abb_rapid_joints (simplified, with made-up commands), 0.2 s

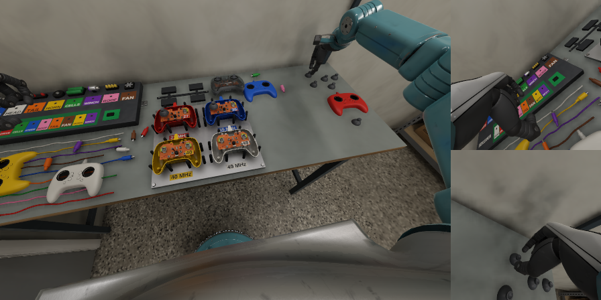R joints 100 46 -86 47 71 -54 26, 727 -482 33, 0 0 -100, 94 -34 0, 14, tips 15 27 124, 15 67 125, 6 43 74. L joints 115 82 -85 116 76 -72 36, 528 390 142, 0 0 -100, -100 -1 0, 28, tips 16 -17 107, 16 -77 108, 6 -43 74. Torso joints 165. Base. Camera 199 -13 400, 50 -10 -86, -19 -98 0
T_ROB_R: MoveAbsJ [99.9,45.6,-85.8,46.6,71.5,-53.6,26.5], v10, fine, tool0;
T_ROB_R: g_MoveTo 13.5;
T_ROB_R: Set_thumb [14.8,26.7,124.1];
T_ROB_R: Set_index [15.3,67.0,125.4];
T_ROB_R: Set_middle [6.4,43.4,74.2];
T_ROB_L: MoveAbsJ [114.5,82.0,-84.9,115.8,76.0,-71.8,36.1], v10, fine, tool0;
T_ROB_L: g_MoveTo 28.5;
T_ROB_L: Set_thumb [16.2,-16.8,106.6];
T_ROB_L: Set_index [15.9,-77.1,108.0];
T_ROB_L: Set_middle [6.2,-43.4,73.9];
Set_torso [165.3];
Set_base [0.0,0.0,0.0];

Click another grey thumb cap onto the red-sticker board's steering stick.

T_ROB_R: MoveAbsJ [98.6,45.1,-85.6,45.7,71.3,-52.3,26.4], v60, fine, tool0;
T_ROB_R: g_MoveTo 13.4;
T_ROB_R: Set_thumb [14.8,26.7,124.2];
T_ROB_R: Set_index [15.0,67.1,125.3];
T_ROB_R: Set_middle [6.1,43.5,73.8];
T_ROB_L: g_MoveTo 28.3;
T_ROB_L: Set_thumb [15.8,-16.5,106.3];
T_ROB_L: Set_index [15.6,-76.9,107.9];
T_ROB_L: Set_middle [6.2,-43.4,74.0];
